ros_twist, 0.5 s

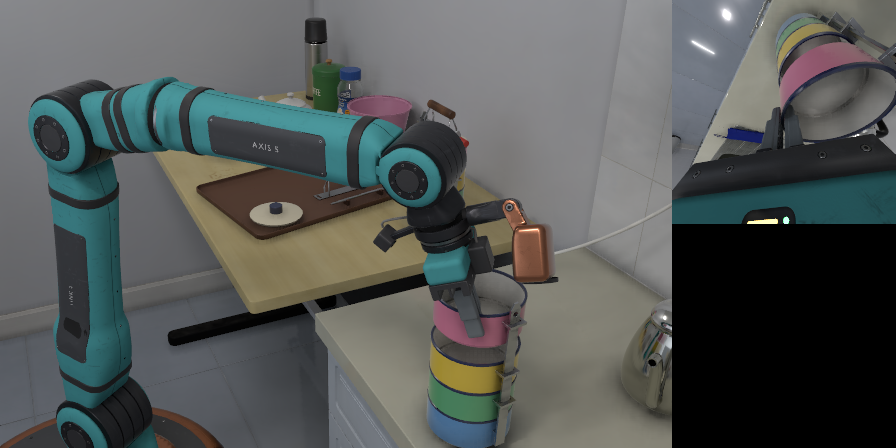R 607 -427 211, 30 -16 -94, 47 88 0, 5. Base. Camera 286 -1158 753, 17 87 -45, 98 -20 -1

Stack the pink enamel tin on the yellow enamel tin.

twist: {linear: {x: 0.001, y: 0.000, z: -0.035}, angular: {x: 0.00, y: 0.00, z: 0.00}}
gripper: {position: 0.000}
cmd_vel: {linear: {x: 0.000, y: 0.000}, angular: {z: 0.000}}
